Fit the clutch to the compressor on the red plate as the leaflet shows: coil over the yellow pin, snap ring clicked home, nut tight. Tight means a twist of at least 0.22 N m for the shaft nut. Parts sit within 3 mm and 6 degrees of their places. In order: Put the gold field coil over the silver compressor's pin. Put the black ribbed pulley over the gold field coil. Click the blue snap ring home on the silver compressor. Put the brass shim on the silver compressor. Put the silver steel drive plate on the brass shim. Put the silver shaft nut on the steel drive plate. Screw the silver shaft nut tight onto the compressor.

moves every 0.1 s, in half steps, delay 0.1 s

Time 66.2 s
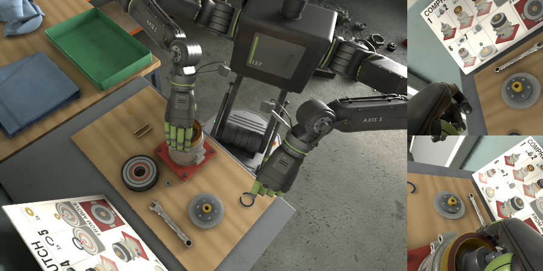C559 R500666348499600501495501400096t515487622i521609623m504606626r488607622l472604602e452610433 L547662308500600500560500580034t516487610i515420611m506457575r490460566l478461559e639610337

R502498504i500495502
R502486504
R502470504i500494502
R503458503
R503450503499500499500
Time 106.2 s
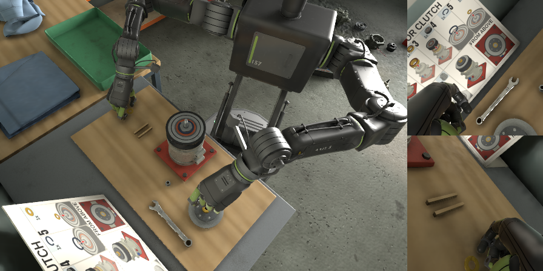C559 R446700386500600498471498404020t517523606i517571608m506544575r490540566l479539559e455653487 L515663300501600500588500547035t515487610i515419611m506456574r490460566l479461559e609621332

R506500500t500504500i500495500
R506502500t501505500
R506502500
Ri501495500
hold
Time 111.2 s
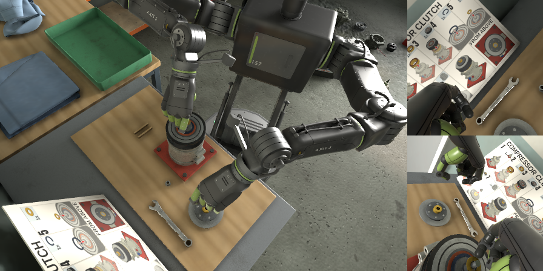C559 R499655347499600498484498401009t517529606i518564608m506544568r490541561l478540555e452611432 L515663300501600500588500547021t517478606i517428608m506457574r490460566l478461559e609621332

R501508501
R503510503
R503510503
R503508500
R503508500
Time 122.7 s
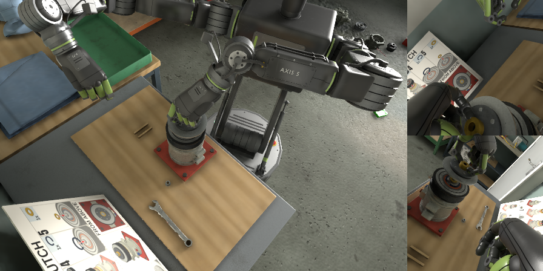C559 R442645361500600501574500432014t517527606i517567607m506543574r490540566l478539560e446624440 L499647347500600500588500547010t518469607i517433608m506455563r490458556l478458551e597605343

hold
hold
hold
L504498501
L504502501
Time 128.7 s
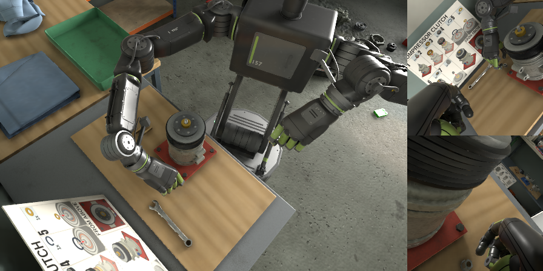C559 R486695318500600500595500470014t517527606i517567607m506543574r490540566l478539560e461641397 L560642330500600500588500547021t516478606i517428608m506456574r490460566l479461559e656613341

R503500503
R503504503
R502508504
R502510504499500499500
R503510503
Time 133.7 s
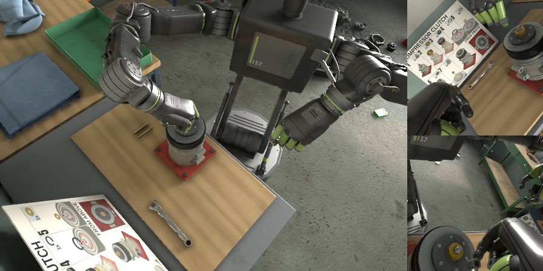C559 R496648342499600500599501515004t517533607i518559608m506544564r490543556l478541551e460620404 L560642330499600500588500547021t516478606i517428608m506456574r490460566l479461559e656613341

R511516529501494499500t501507496i502492495l500501499
R506508514t500506497i501492496
Rt500504498i501495497
Rt500503498m500499501l501499501
Rr500499501
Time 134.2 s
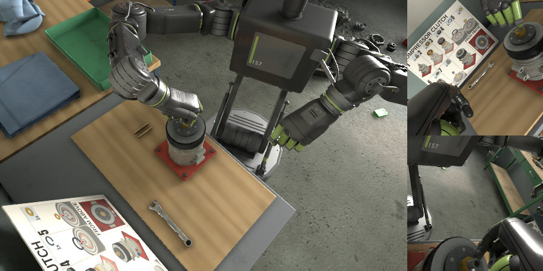C559 R498650347500600500598500519005t517533607i518559608m506545563r490543556l478542551e456623409 L560642330500600500588500547021t516478606i517428608m506456574r490460566l479461559e656613341

Rm500499502
hold
hold
R500500503
hold
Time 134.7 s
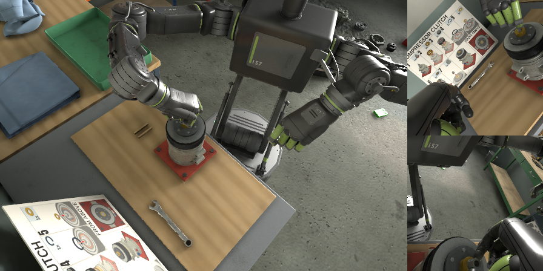C559 R498650347500600501598500519004t518533607i518559608m506544565r490542557l478541552e456623409 L560642330500600500588500547021t516478606i517428608m506456574r490460566l479461559e656613341

hold
hold
R503498500
R508496497499500501500
R510496495
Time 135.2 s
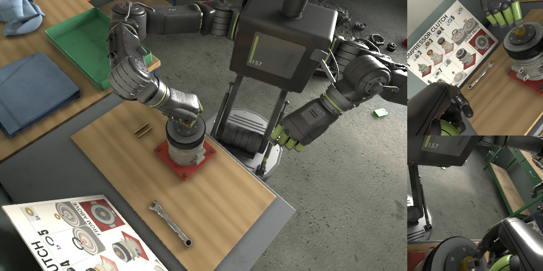C559 R498651347500600500598500518004t518533607i518559608m506544565r490542557l478541552e456623409 L560642330500600500588500547021t516478606i517428608m506456574r490460566l479461559e656613341

R508500497
R506506500
R503510503
R500510503
R500498503
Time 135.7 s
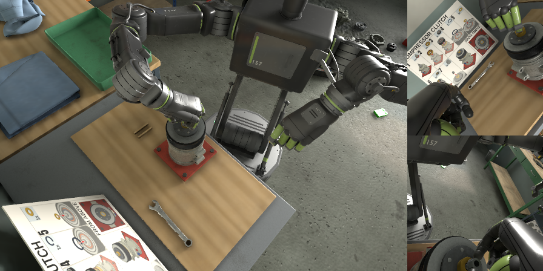C559 R499652346500600500598500519004t518533607i518559608m506544565r490542557l478541552e457623408 L560642330500600500588500547021t516478606i517428608m506456574r490460566l479461559e656613341

Rt499504498i501494498
Rm500500499
Ri501494497
Rr500501499
hold
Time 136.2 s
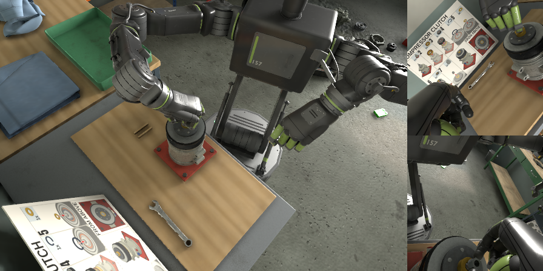C559 R499652347500600500598500519004t517533607i518559608m506544564r490542557l478541552e457624408 L560642330500600500588500547021t516478606i517428608m506456574r490460566l479461559e656613341

hold
R500498500
R499500499
R501502499
R503502500
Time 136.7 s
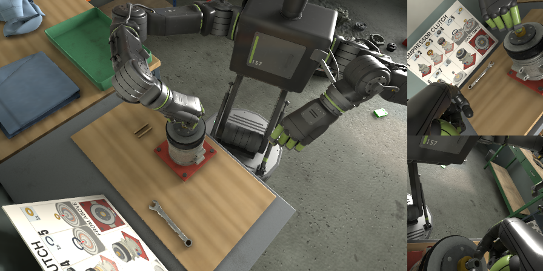C559 R499652346500600500598500519004t517533607i518559608m506544564r490543557l478541552e457624408 L560642330500600500588500547021t516478606i517428608m506456574r490460566l479461559e656613341

R503502503t500505498i501493497m500501499
Rt500506497l500501499
R502502504i501492496
Rt501508496i502492496
R500502506i502491496
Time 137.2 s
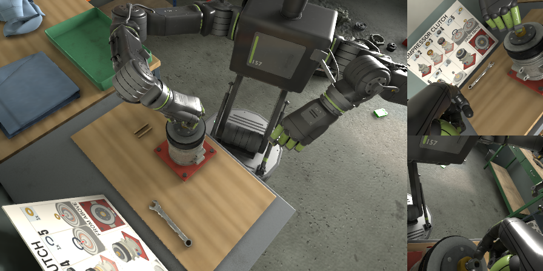C559 R499652346500600500598500519005t517532607i518559608m506545563r490543556l478542551e457624408 L560642330500600500588500547021t516478606i517428608m506456574r490460566l479461559e656613341

R499502504
hold
R497500503
R499502501
R500502500
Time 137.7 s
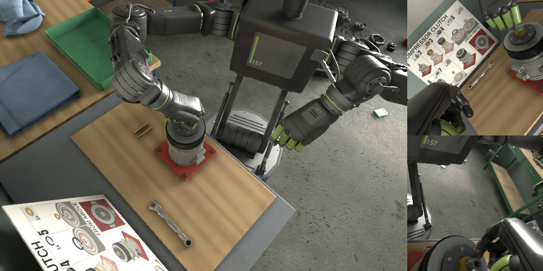C559 R499652346500600500598500519005t517533607i519559608m506545563r490543556l478542551e456624408 L560642330500600500588500547021t516478606i517428608m506456574r490460566l479461559e656613341

hold
R501502501
hold
R502502504
hold
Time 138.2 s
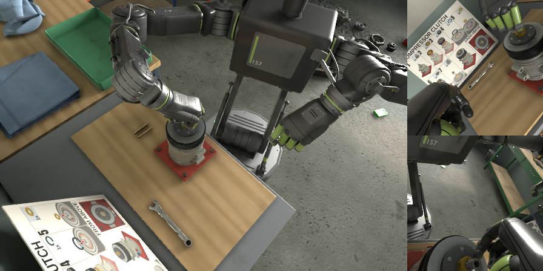C559 R499652346500600500598500519005t517532607i519559608m506545563r490543556l478542551e457624408 L560642330500600500588500547021t516478606i517428608m506456574r490460566l479461559e656613341

hold
R500498503
hold
R501498501
hold
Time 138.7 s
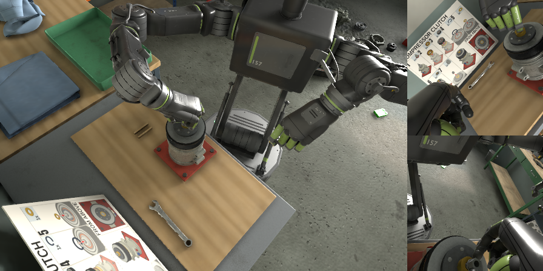C559 R499652346500600500598500519005t517532607i519559608m506545563r490543556l478542551e457624408 L560642330500600500588500547021t516478606i517428608m506456574r490460566l479461559e656613341

Rt501507496i501493496
R501500501t500503499i500497499
R501502501t500499500i500501500
Rt500497500i500503500
Rt500494501i500506500
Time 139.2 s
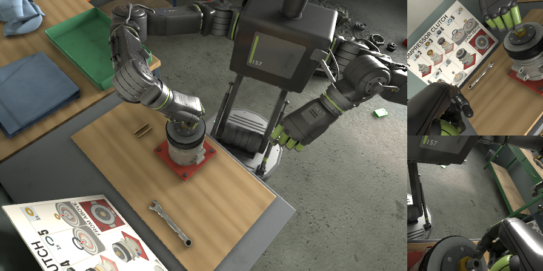C559 R499652346500600500598500519005t517532607i519559608m506545563r490543556l478542551e457624408 L560642330500600500588500547021t516478606i517428608m506456574r490460566l479461559e656613341

Rt500495500
Rt500499500i499504500m500499504r500499502l500499503
Rt500501499m500500506r500497504
Rm500500506r500498506l501498506
Rm500500506r500499503l500499503
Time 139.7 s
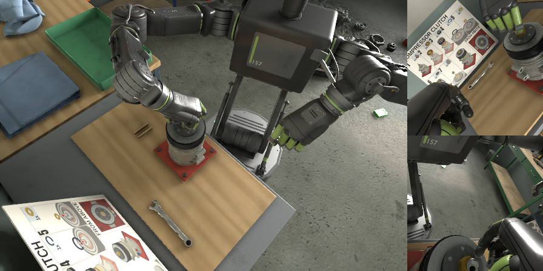C559 R499652346500600500598500519012t517528607i518565608m506545567r490541559l478541553e457624408 L560642330500600500588500547021t516478606i517428608m506456574r490460566l479461559e656613341

Rm500499505r500500502l500500503
Rm500499504r500500502l500500502
R500498503
R500500503m500500501r500500502
R500502503r500500502l501500501
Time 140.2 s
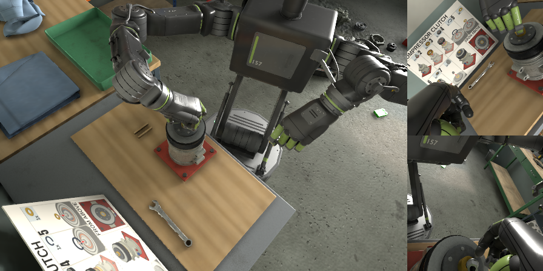C559 R499652346500600500598500519011t517528607i518565608m506544574r490541563l478540558e456624408 L560642330500600500588500547021t516478606i517428608m506456574r490460566l479461559e656613341

Rr500500502
Rr500500502
Rl500499501
hold
Rt500498500i499502499
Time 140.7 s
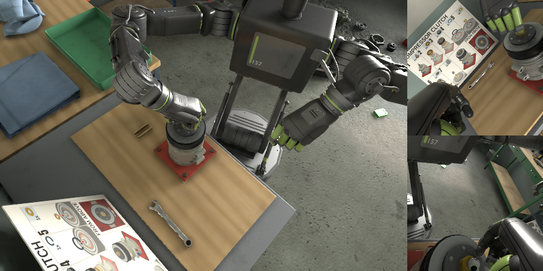C559 R499653346500600500598500519011t517528607i518565608m506544574r490540566l479539559e456624408 L560642330500600500588500547021t516478606i517428608m506456574r490460566l479461559e656613341

hold
hold
R501500501i500501500
R501502501
R501504501
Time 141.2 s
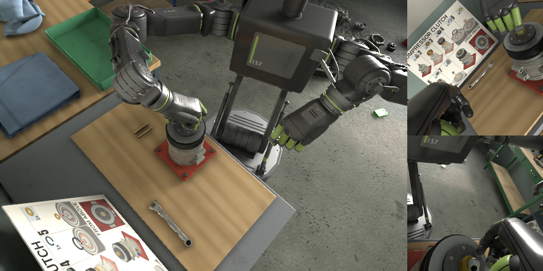C559 R499653346500600500598500519014t517526607i517568608m506544574r490540566l479539559e456624408 L560642330500600500588500547021t516478606i517428608m506456574r490460566l479461559e656613341

R500506503
R500506503
R500504503
hold
hold
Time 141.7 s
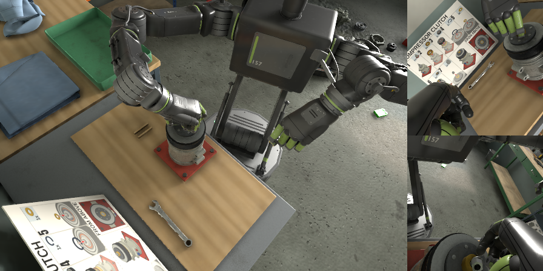C559 R499655346500600500598500519015t517526607i517568608m506544574r490540566l479539559e456625408 L560642330500600500588500547021t516478606i517428608m506456574r490460566l479461559e656613341

R501498501
hold
hold
R503498503
R504498504
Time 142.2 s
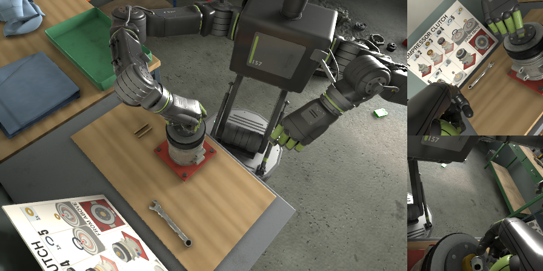C559 R499655346500600500598500519015t517526607i517568608m506544574r490540566l479539559e456625408 L560642330500600500588500547021t516478606i517428608m506456574r490460566l479461559e656613341

R506496503
R506494503
R504492504
R504492504
R504494504
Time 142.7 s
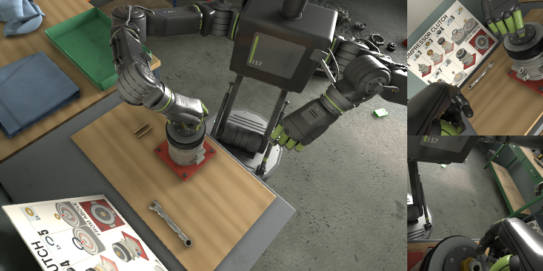C559 R500654347500600500598500519015t517526607i517568608m506544574r490540566l479539559e456625408 L560642330500600500588500547021t516478606i517428608m506456574r490460566l479461559e656613341

R506494503
hold
R504496501
R503496503
hold
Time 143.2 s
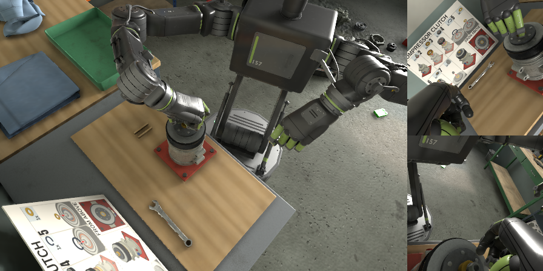C559 R501653347500600500598500519015t517526607i517568608m506544574r490540566l479539559e456625408 L560642330500600500588500547021t516478606i517428608m506456574r490460566l479461559e656613341

hold
hold
R499498501501502501500
R494496500501506501500
R494496500500508500500
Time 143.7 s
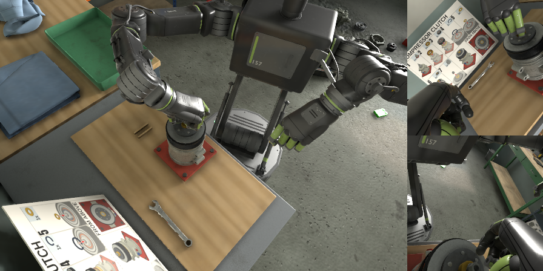C559 R501653347499600501598501517015t517526607i517568608m506544574r490540566l479539559e456625408 L560642330500600500588500547021t516478606i517428608m506456574r490460566l479461559e656613341

R494496500499508499500
R494496500500506500500
R497498500500504500500
R500498500
hold
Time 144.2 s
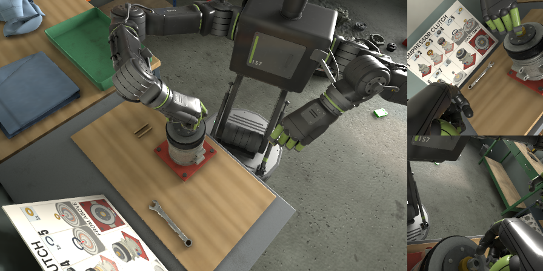C559 R499653347500600500599500512015t517526607i517568608m506544574r490540566l479539559e455625409 L560642330500600500588500547021t516478606i517428608m506456574r490460566l479461559e656613341

hold
hold
R500496503t500505500i500495500
R500496503500502500500
hold
